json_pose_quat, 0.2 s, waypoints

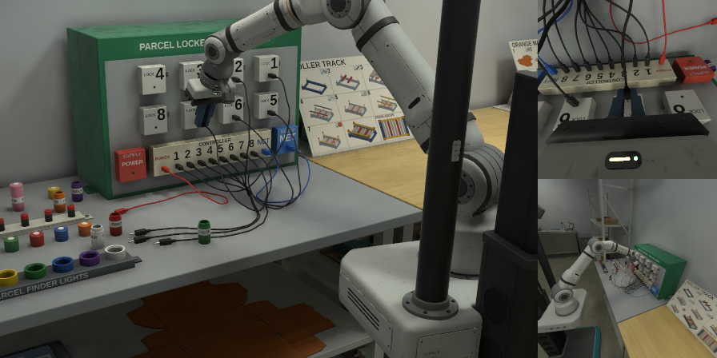R 703 346 189, 45 12 -88, -26 97 0, 11. Base. Camera -940 721 618, 90 -30 -33, -31 -95 2
{"arm": {"position": [0.703, 0.346, 0.189], "rotation": [0.240, -0.127, 0.962, 0.033], "gripper": 0.011}, "base": [0.000, 0.000, 0.000]}

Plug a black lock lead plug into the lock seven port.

{"arm": {"position": [0.709, 0.347, 0.189], "rotation": [0.242, -0.127, 0.961, 0.035], "gripper": 0.000}}
